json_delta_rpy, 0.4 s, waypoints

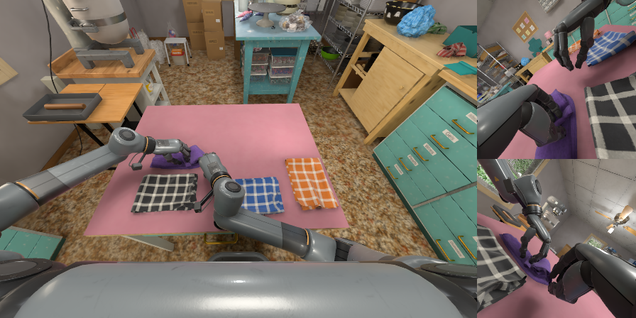R 451 121 183, 48 22 -85, 76 38 53, 6, tips 17 35 123, 25 58 125, 6 58 125, -14 59 121. L 515 238 139, 7 -18 -98, -42 89 -19, 16, tips 17 -30 124, 25 -63 124, 6 -63 124, -14 -62 121. Base. Head 0 54. Camera 123 0 695, 58 0 -81, 0 -100 0

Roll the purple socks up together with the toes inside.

{"right": {"position": {"x": 0.0, "y": -0.1, "z": 0.0}, "thumb": {"thumb_x": 0.1, "thumb_y": -0.1, "thumb_z": 0.0}, "index": {"index_x": -0.3, "index_y": -0.7, "index_z": 0.3}, "middle": {"middle_x": 0.0, "middle_y": 0.2, "middle_z": 0.1}, "ring": {"ring_x": -0.4, "ring_y": 0.2, "ring_z": 0.0}}, "left": {"position": {"x": 1.8, "y": -3.0, "z": -1.0}, "rotation": {"roll": -1.9, "pitch": -0.6, "yaw": 0.0}, "grip": 0.00, "thumb": {"thumb_x": 1.6, "thumb_y": -14.0, "thumb_z": -3.5}, "index": {"index_x": -0.8, "index_y": 8.3, "index_z": -1.9}, "middle": {"middle_x": 0.0, "middle_y": 5.4, "middle_z": -0.5}, "ring": {"ring_x": 0.3, "ring_y": 7.2, "ring_z": 0.0}}, "head": {"pan": 0.0, "tilt": -0.2}}
